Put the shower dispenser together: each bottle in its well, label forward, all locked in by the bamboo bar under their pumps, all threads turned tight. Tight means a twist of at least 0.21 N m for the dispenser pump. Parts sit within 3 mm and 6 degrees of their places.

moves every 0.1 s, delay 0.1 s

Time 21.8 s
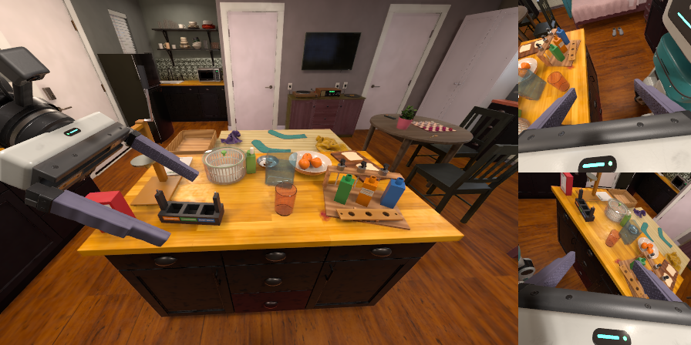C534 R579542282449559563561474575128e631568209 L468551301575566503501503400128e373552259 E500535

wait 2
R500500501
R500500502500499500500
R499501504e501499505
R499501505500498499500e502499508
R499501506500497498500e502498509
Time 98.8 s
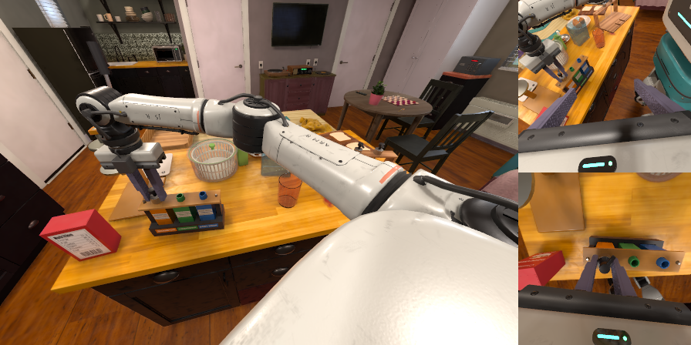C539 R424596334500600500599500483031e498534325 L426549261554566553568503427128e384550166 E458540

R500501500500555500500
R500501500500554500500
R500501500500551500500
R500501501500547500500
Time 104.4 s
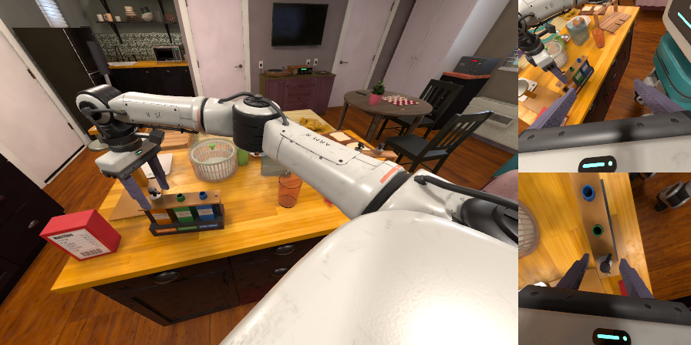C539 R424595334500600500476500403055e498534325 L426549261554566553568503427128e385550166 E458540

R500500500500500500471
hold
hold
R500500500500502500500
R500500500500510500500
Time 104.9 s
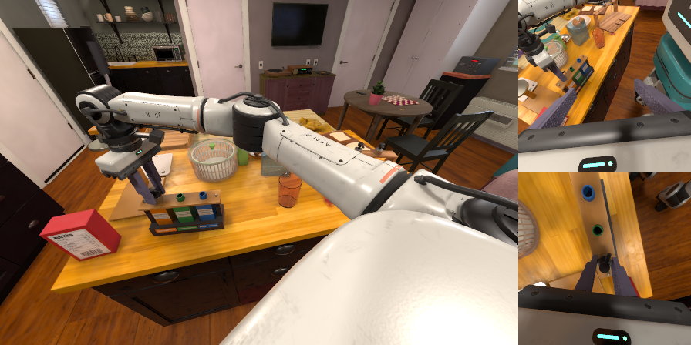C539 R424595334500600500476500403031e498534325 L426549261554566553568503427128e385550166 E458540

R500500500500520500500
R500500500500532500500
R500500500500541500500
R500500500500547500500
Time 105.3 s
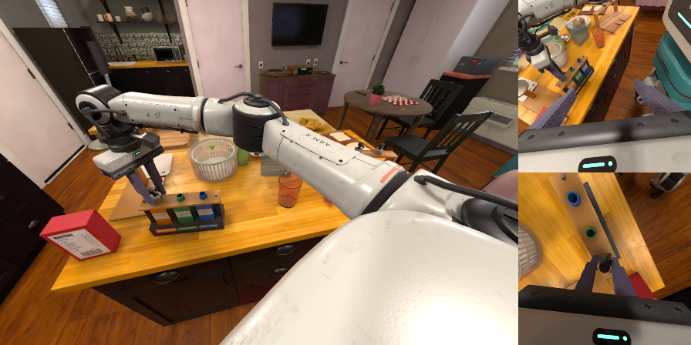C539 R424595334500600500443500418030e498534325 L426549261554566553568503427128e385550166 E458540

R500500500500551500500
R500500500500552500500
R500500501500552500500
R500501501500552500500
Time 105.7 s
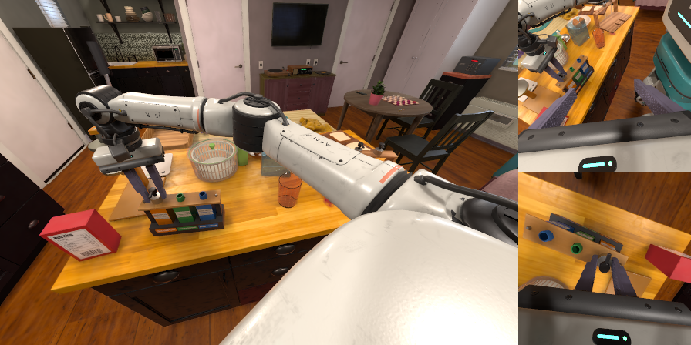C539 R424596334500600500402500480030e498534325 L426549261554566553568503427128e385550166 E458540

R501501500500553500500
R501501500501553500500
R500501501500552499500
R500501501500552499500
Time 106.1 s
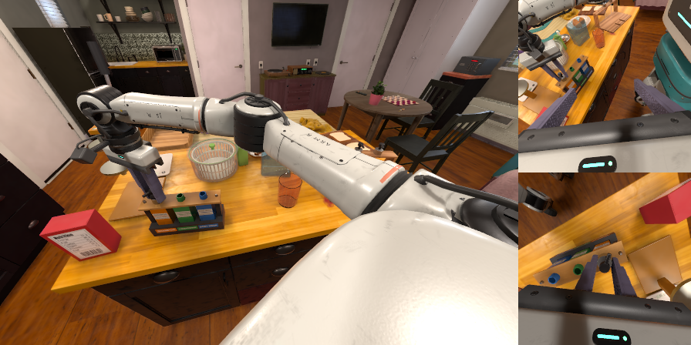C539 R424596334500600500416500555030e498534325 L426549261554566553568503427128e385550166 E458540

R500501500500553500500
R501501500501553500500
R501501500500552500500
R501501500500552500500
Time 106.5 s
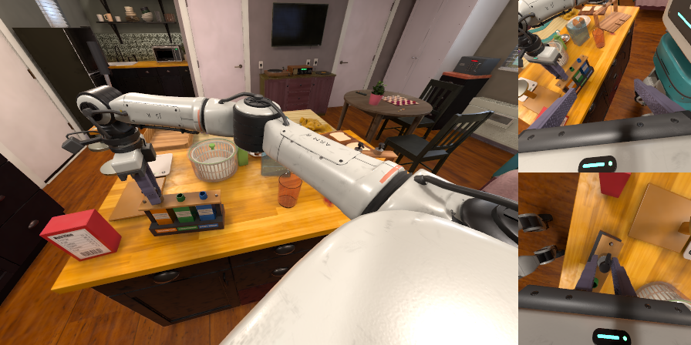C539 R424596334500600500480500598030e498534325 L426549261554566553568503427128e384550166 E458540

R500501500500553499500
R500501500500553499500
R500501500500552499500
R501501500500552500500
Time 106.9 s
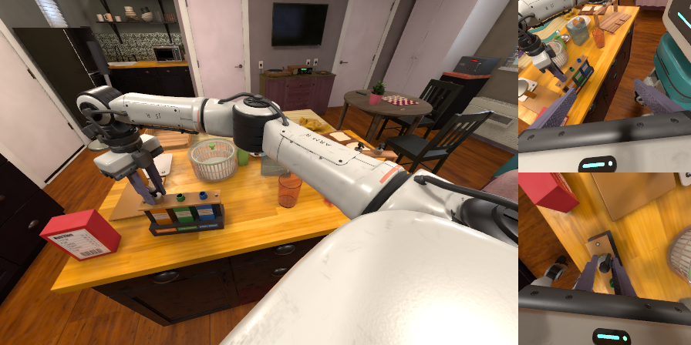C539 R424596334500600500555500583030e498534325 L426549261554566553568503427128e385550166 E458540

R501501500500553500500
R500501500500553500500
R500501500500552499500
R500501500500552499500
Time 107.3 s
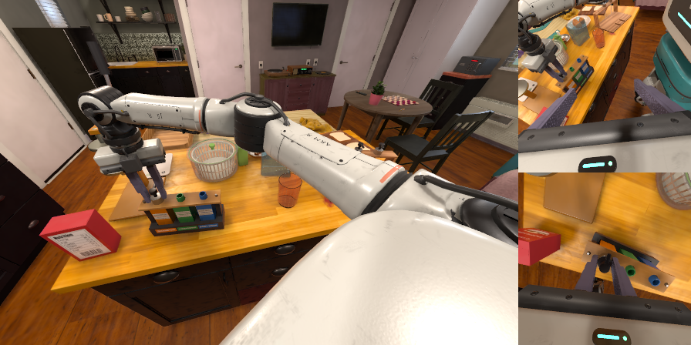C539 R424596334500600500598501520030e498534325 L426549261554566553568503427128e384550166 E458540

R500501500500552499500e500504499
R501501500500549500500
R501501500500545500500
R500501500500536499500
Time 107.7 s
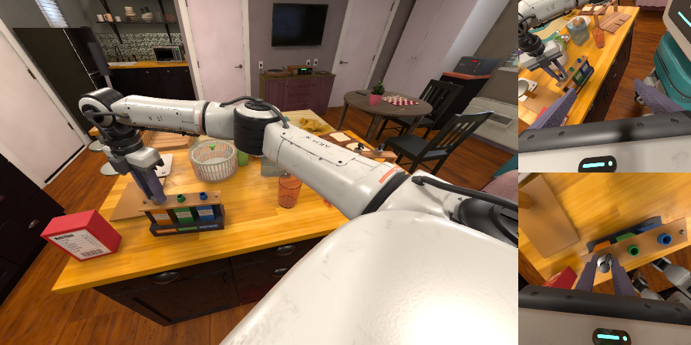C539 R424597334499600500585501448030e499536326 L426550261554566553568503427128e385550166 E458540

R500501500500527499500
R500501500500515499500
hold
hold
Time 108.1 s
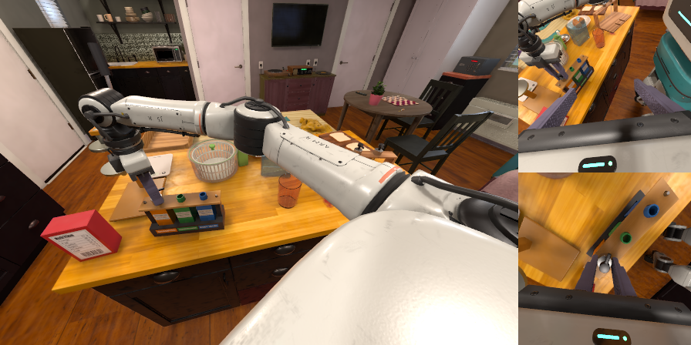C539 R424597334500600500563500423030e498536325 L426550261554566553568503427128e385550166 E458540

R501501500500517500500
R501501500500534500500
R500501500500540499500
R500501500500538499500
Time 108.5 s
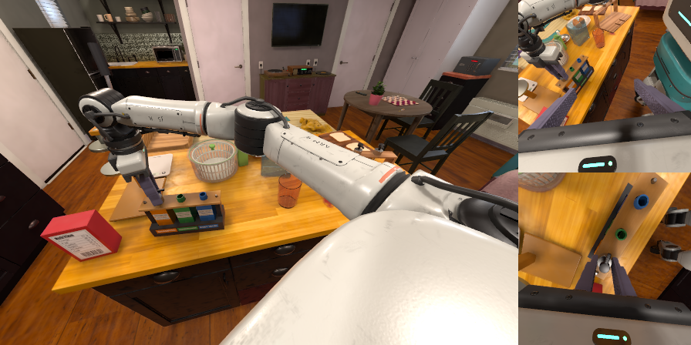C539 R424597334500600500535500406030e498536325 L426549261554566553568503427128e385550166 E458540

R500501500500524500500
R500501501500510500500
hold
hold
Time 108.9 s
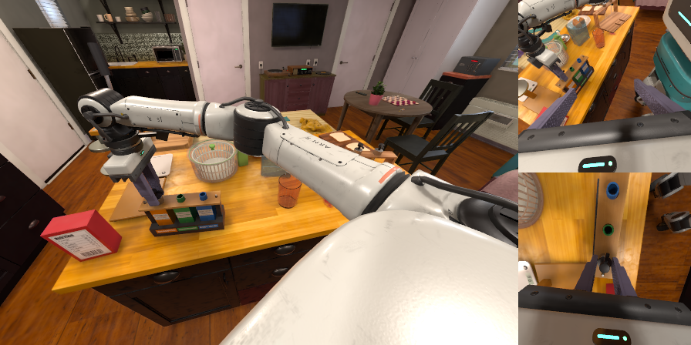C539 R424597334500600500508500400031e498536325 L426549261554566553568503427128e385550166 E458540

R500501501500501500537
hold
hold
hold
hold
